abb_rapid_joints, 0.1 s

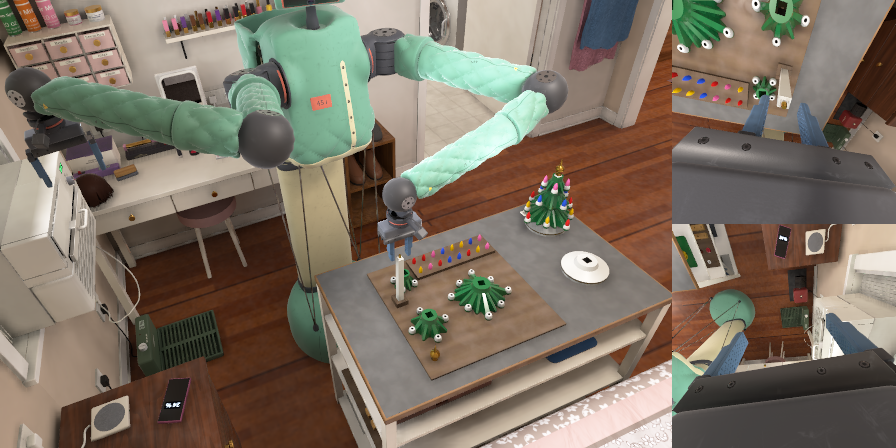R joints 103 10 68 118 69 101 47, 290 -752 1393, 0 0 -100, 0 -100 0, 110. L joints 90 24 -105 115 83 -76 85, 611 -59 1019, 0 0 -100, -12 -99 0, 40. Torso joints 814. Base. Camera 1425 -605 1977, -70 31 -65, 47 88 -9
T_ROB_R: MoveAbsJ [103.3,9.6,67.6,118.3,68.9,101.1,47.5], vmax, fine, tool0;
T_ROB_R: g_MoveTo 110.0;
T_ROB_L: MoveAbsJ [90.4,23.8,-105.4,115.1,83.1,-75.8,85.2], vmax, fine, tool0;
T_ROB_L: g_MoveTo 40.2;
Set_torso [814.0];
Set_base [0.0,0.0,0.0];

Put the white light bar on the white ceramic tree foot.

T_ROB_L: MoveAbsJ [88.4,23.5,-106.5,114.1,80.7,-74.8,85.2], vmax, fine, tool0;
Set_base [0.0,-0.2,0.0];
